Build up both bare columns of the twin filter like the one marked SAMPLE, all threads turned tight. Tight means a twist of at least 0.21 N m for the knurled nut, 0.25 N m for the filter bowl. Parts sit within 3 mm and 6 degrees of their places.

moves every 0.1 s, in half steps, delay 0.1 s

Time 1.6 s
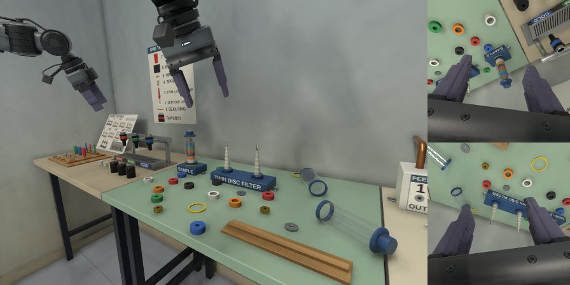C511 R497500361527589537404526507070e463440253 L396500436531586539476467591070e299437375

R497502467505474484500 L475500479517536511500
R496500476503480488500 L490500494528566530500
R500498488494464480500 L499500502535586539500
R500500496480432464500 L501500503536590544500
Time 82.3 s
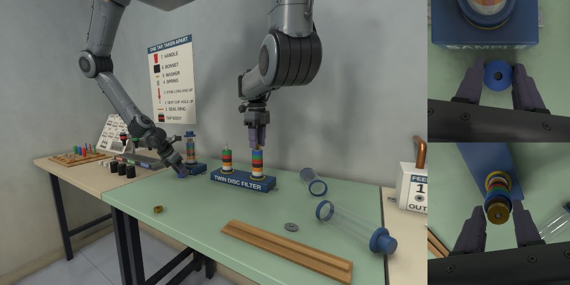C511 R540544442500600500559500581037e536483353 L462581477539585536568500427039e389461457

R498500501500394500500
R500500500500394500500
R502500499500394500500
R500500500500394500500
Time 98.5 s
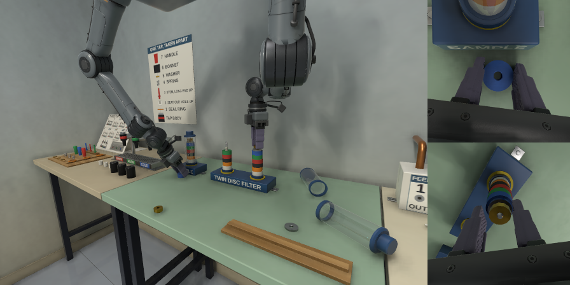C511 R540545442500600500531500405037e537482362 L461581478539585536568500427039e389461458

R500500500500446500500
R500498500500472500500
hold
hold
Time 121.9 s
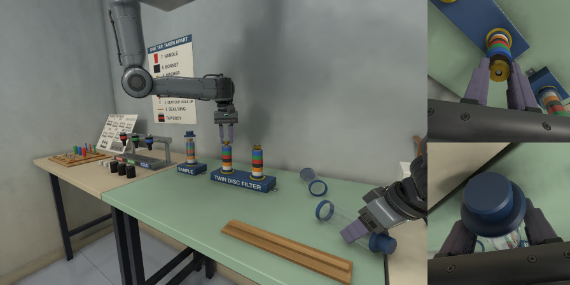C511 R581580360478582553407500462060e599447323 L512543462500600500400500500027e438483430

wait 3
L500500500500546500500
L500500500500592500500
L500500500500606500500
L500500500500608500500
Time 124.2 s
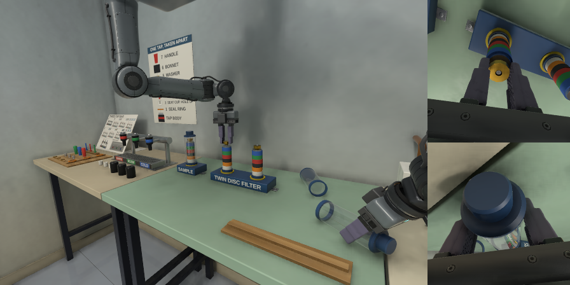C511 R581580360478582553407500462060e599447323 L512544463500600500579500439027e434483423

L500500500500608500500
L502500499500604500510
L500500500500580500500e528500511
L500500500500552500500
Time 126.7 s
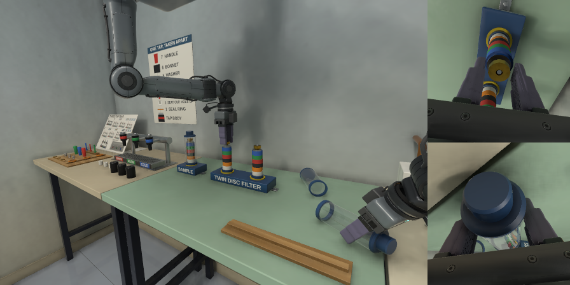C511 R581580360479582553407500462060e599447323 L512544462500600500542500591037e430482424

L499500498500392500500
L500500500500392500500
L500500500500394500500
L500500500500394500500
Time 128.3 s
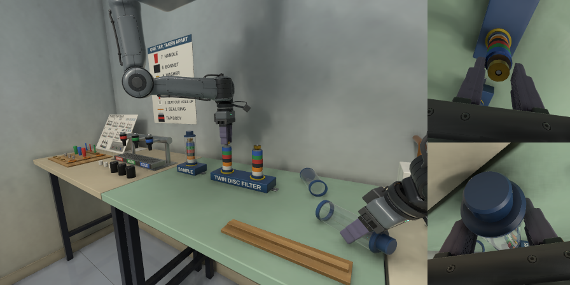C511 R581580359478582553407500462060e599447323 L512544462500600500470500405027e439483430

hold
hold
hold
hold
L500500500500546500500
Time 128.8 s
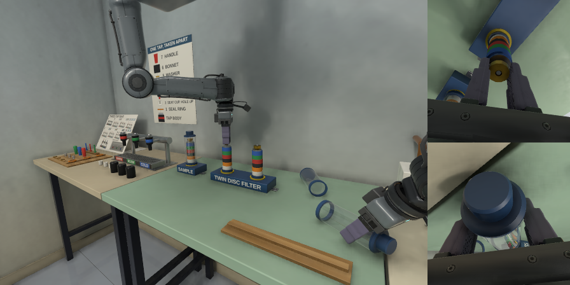C511 R581580359478582553407500462060e599447323 L512544462500600500483500402026e439483430

L500500500500594500500
L500500500500608500500
L500500500500608500500
L500500500500608500500
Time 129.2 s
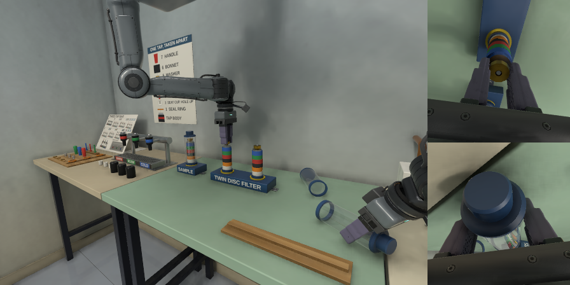C511 R581580360479582553407500462060e599447323 L512544462500600500425500434026e434483427

L500500500500606500500
L500500500500606500500
L500500500500608500500
L500500500500608500500
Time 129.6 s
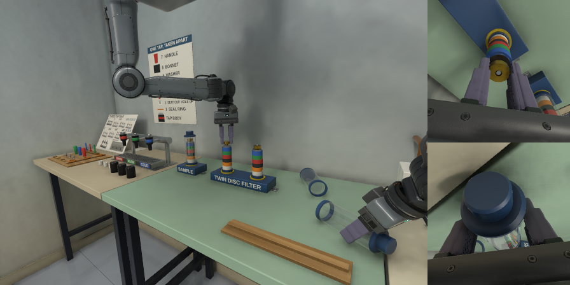C511 R581580360479582553407500462060e599447323 L512544462500600500401500511026e431483425

L501500502500606500500
L501500502500606500500
L501500502500606500500
L503500500500608500500
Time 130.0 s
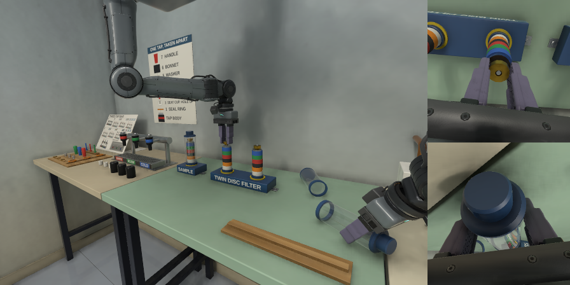C511 R581580360479582553407500462060e599447323 L511544462500600500441500581026e430483423

L503500500500608500500
L502500499500608500500
L502500499500606500500
L502500499500606500500
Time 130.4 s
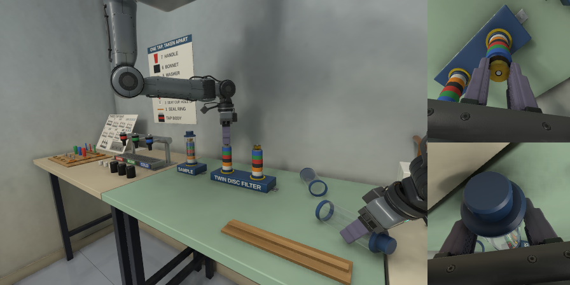C511 R581580360478582553407500462059e599447323 L511544463500600500521500598026e431483422

L502500499500608500500
L502500499500608500500
L502500499500606500500
L502500499500606500500
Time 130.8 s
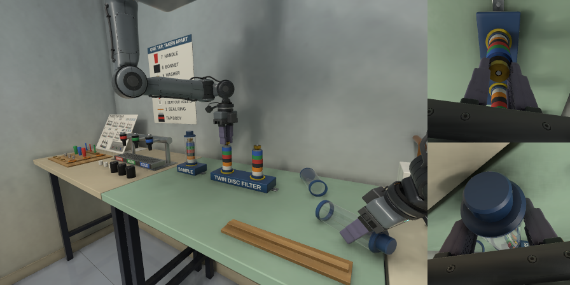C511 R581580360478582553407500462059e599447323 L512544463500600500587500550026e434483423

L502500499500608500500
L500500497500608500500
L500500497500606500500
L500500497500606500500
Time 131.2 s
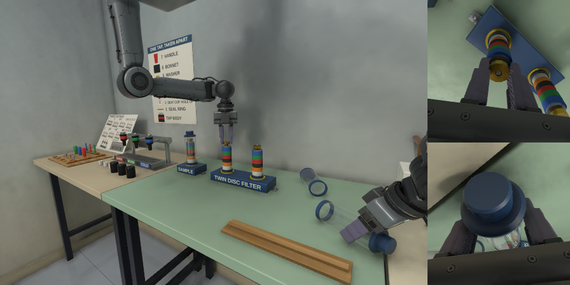C511 R581580360478582553407500462059e599447323 L512544463500600501595500469026e439483425

L500500497500608500500e514498505
L499500498500608500500e503500500
L499500498500608500500e502500499
L499500498500606500500e506500501
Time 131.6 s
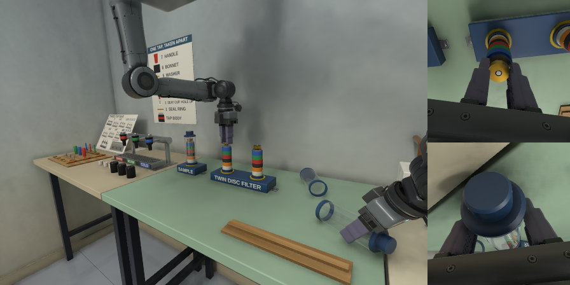C511 R581580360479582553407500462059e599447323 L512544463500600500541500409026e441483426

L499500498500604500511e507498502
L499500498500598500500e506498501
L500500500500584500500
L500500500500548500500
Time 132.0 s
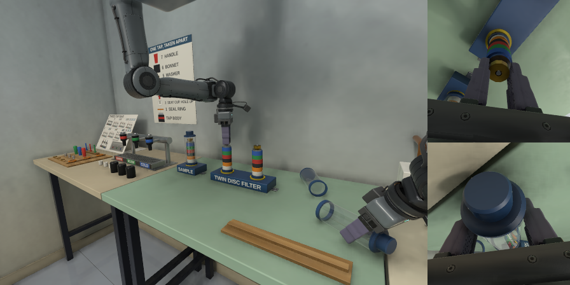C511 R581580360479582553407500462059e599447323 L512544462501600500465500406037e443483427

hold
hold
L500500500500500500500
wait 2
L500500500500454500500
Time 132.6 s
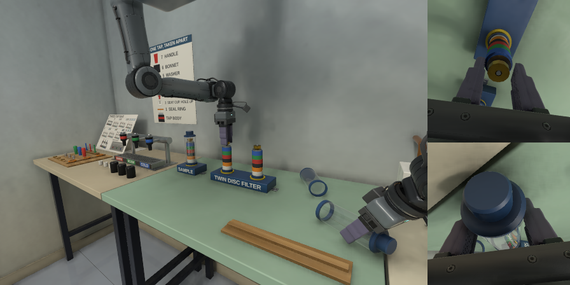C511 R581580360479582553407500462059e599447323 L512544462501600500453500412037e443483427

L500500500500406500500
L499500498500392500500
L500500500500392500500
L500500500500392500500
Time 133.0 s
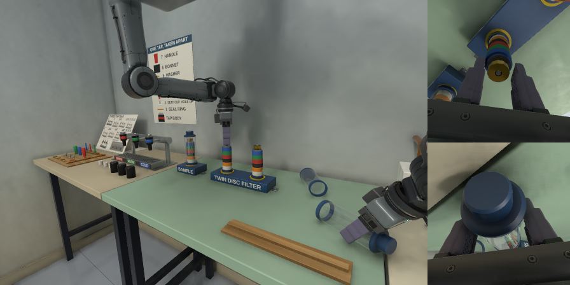C511 R581580360479582553407500462059e599447323 L512544462500600500518500402037e439483424

L498500501500394500500
L500500500500394500500
L500500500500392500500
L499500498501394502500
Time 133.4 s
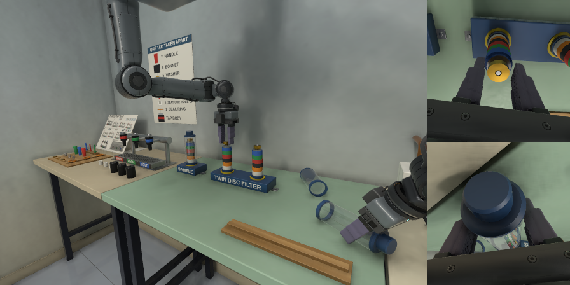C511 R581580360479582553407500462059e599447323 L512544462500600499585500447037e435483422

L498500501501394502500
L500500500502394499500
L500500500502392499500
L500500500500392500500
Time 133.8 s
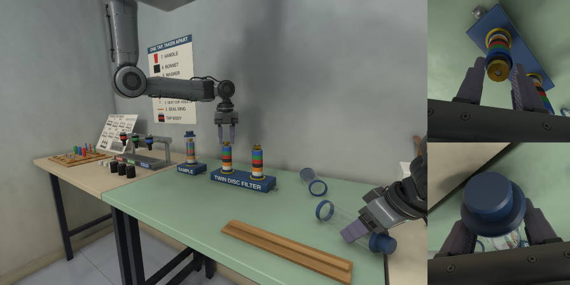C511 R581580360479582553407500462059e599447323 L512544462500600500596500528037e431483422

L500500500500394500500
L499500498500394500500
L500500500500394500500
L500500500500394500500
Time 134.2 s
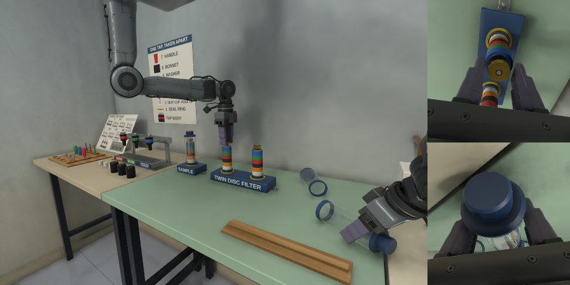C511 R581580360479582553407500462059e599447323 L512544462500600500544500590037e430483423

L500500500500392500500
L500500500500392500500
L500500500498394501500e515502516
L500500500498394501500
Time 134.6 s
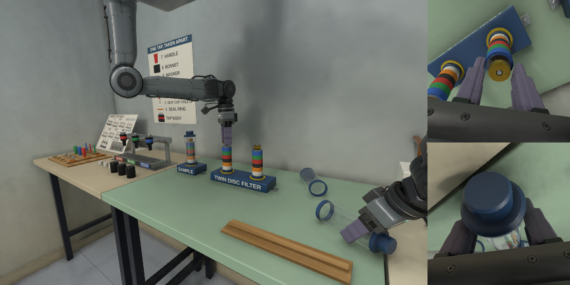C511 R581580360479582553407500462059e599447323 L512544462500600500463500593037e432483425

L500500500501392502500
L498500501501394502500
L501500502500394500500
L502500499500394500500
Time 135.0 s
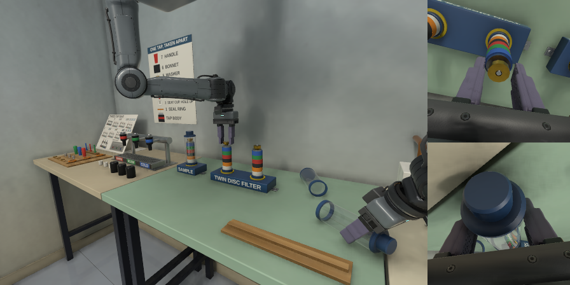C511 R581580360479582553407500462059e599447323 L512544462500600500406500535037e435483427

L500500500500392500500
L500500500500392500500e518498507
L500500500500394500463e509498506
L500500500500398500500e502498503
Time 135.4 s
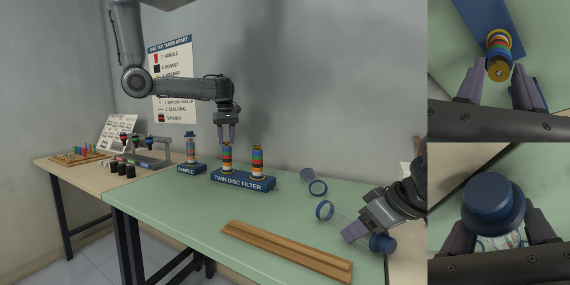C511 R581580360479582553407500462059e599447323 L512544462501600500412501453037e439483429

L500500500500410500500e500500503
L500500500500446500500
L500500500500482500500
hold
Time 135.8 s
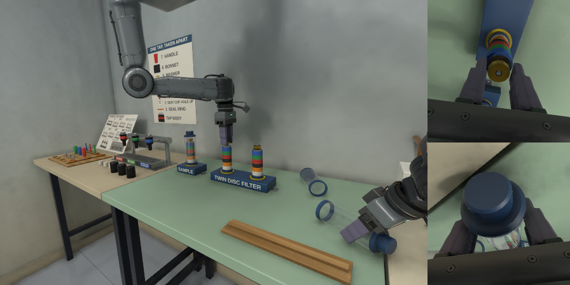C511 R581580360479582553407500462059e599447323 L512544462500600500448500415027e439483429

hold
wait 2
L500500500500546500500
L500500500500592500500
L500500500500608500500
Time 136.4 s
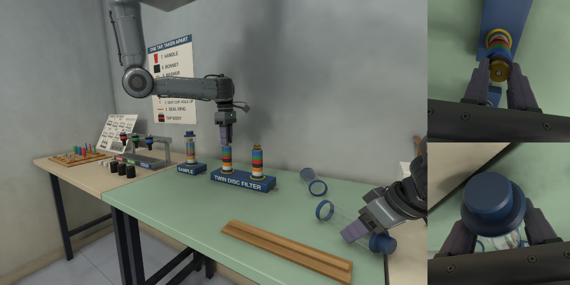C511 R581580360479582553407500462059e599447323 L512544462500600500429500430027e437483428

L500500500500610500500
L500500500500608500500
L500500500500606500500
L501500502500606500500
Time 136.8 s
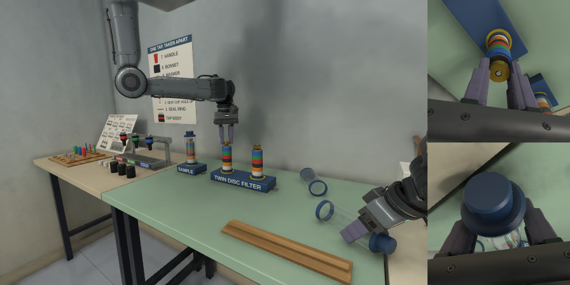C511 R581580360479582553407500462059e599447323 L512544462500600500400500506027e433483425

L501500502500608500500
L501500502500608500500
L501500502502606499500
L503500500502606499500
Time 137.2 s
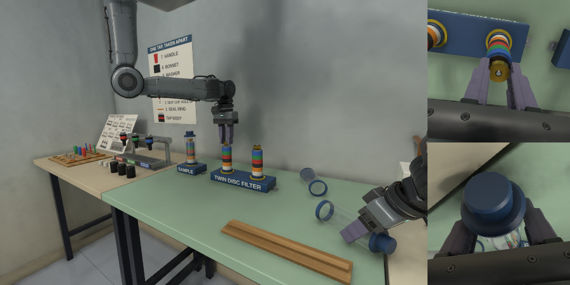C511 R581580359479582553407500462059e599447323 L511544462500600499438500578027e431483423

L503500500500608500500
L503500500500608500500
L503500500500606500500
L502500499500606500500
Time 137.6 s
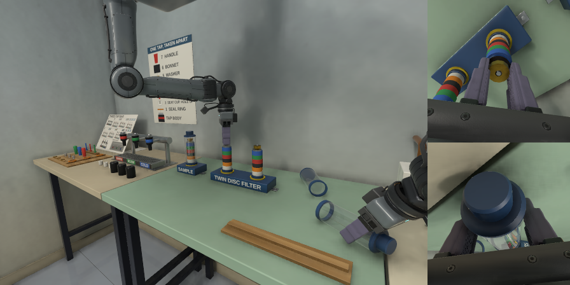C511 R581580359479582553407500462059e599447323 L511544463499600500516500599027e431483423

L502500499499608498500
L502500499499608498500
L502500499500608500500
L502500499500606500500
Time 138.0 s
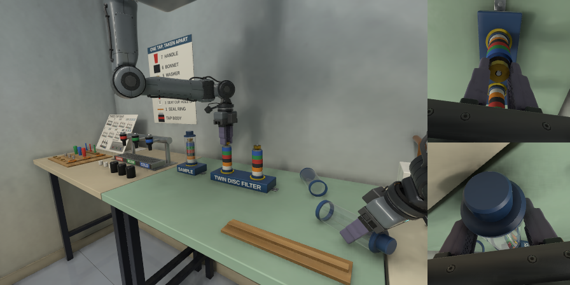C511 R581580359478582553407500462059e599447323 L512544463500600500584500554027e433483423

L502500499500606500500
L502500499500606500500
L502500499500608500500
L502500499500608500500
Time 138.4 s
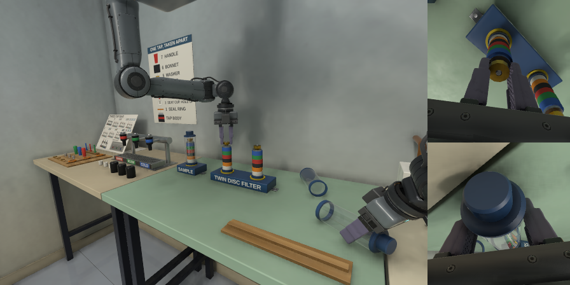C511 R581580359478582553407500462059e599447323 L512544463500600500597500474026e437483424

L502500499500606500500
L500500500500606500500
L500500500500608500500e510498507
L502500499500608500500e501498502
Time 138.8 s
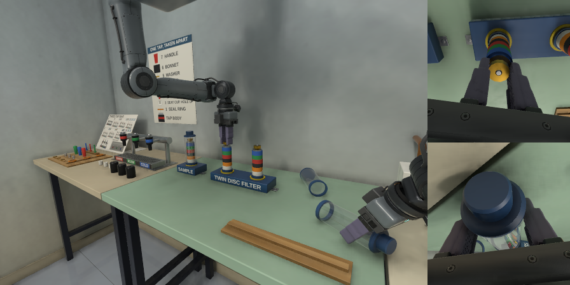C511 R581580360478582553407500462059e599447323 L512544462500600500545500411026e440483426

L502500499500606500511
L502500499500604500500e511500504
L502500499500594500500
L502500499500556500500
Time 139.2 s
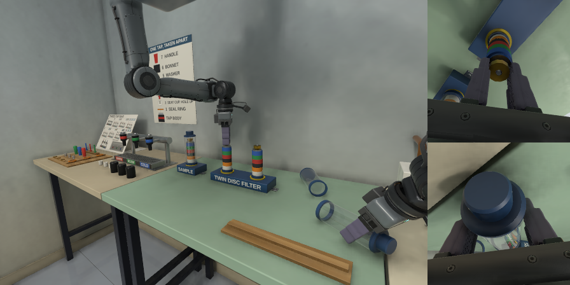C511 R581580360479582553407500462059e599447323 L512544462500600500467500406027e443483428

L501500502500518500500e497500500
hold
hold
hold
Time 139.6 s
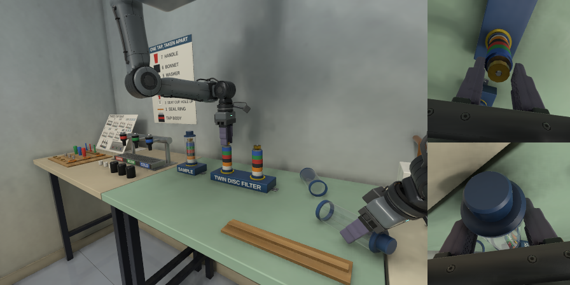C511 R581580360479582553407500462059e599447323 L512544462500600500452500413037e442483427

hold
L500500500500454500500
L500500500500408500500
L499500498500394500500
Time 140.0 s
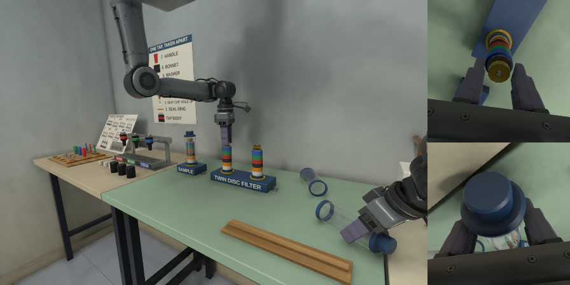C511 R581580360479582553407500462059e599447323 L512544463500600500485500401037e440483426

L499500498500392500500
L498500501500392500500
L500500500500394500500
L500498500503394500500
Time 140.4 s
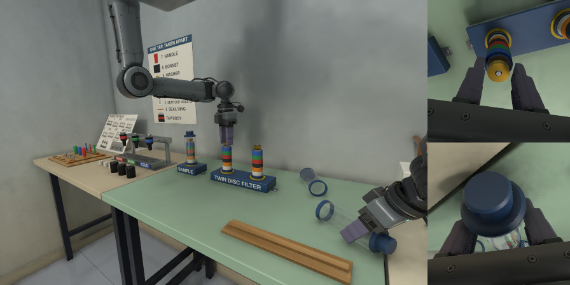C511 R581580360479582553407500462059e599447323 L512544462500600499564499423037e436483423

L499500498503394500500
L497500500500392500500
L500500500500392500500
L500500500500394500500
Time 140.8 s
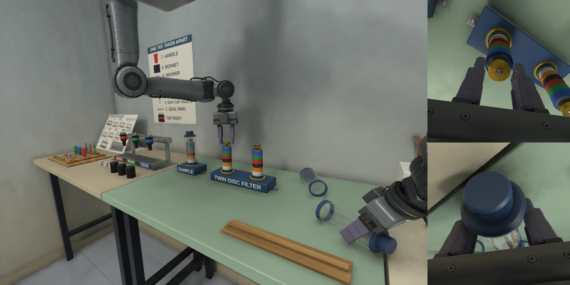C511 R581580360479582553407500462059e599447323 L512544462500600500600500496037e433483422

L500500500500394500500
L500500500500394500500
L500500500501392502500
L500500500501392502500
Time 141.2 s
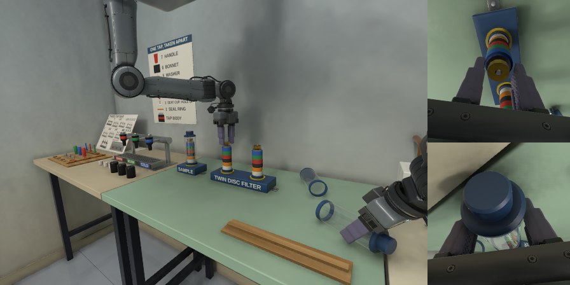C511 R581580360479582553407500462059e599447323 L512544462500600500570501571037e431483423

L500500500500394500500
L500500500500394500500
L500500500500394500500
L500500500500394500500
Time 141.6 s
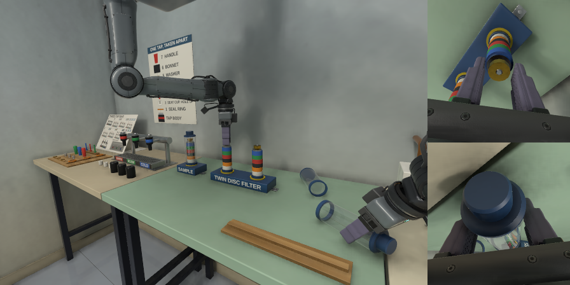C511 R581580360479582553407500462059e599447323 L512544462500600499495501600037e431483423

L500500500501392502500
L500500500501392502500
L498500501500394500500e517500512
L499500498500394500500
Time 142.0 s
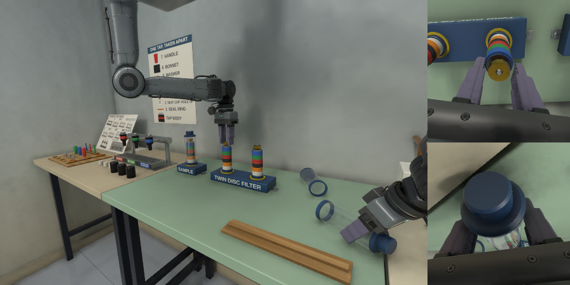C511 R581580360479582553407500462059e599447323 L512544462500600500422500563037e433483426

L502500499500394500500
L500500500500394500500
L500500500500392500500
L501500502500392500500
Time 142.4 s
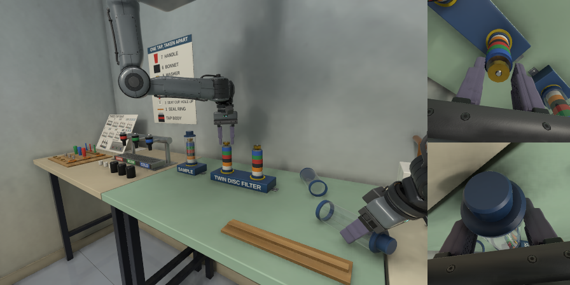C511 R581580360479582553407500462059e599447323 L512544462501600500401501484037e438483427

L500500500498394501463e510500507
L500500500498402501500e499500506
L498500501501416502500e498500504
L500500500501448502500
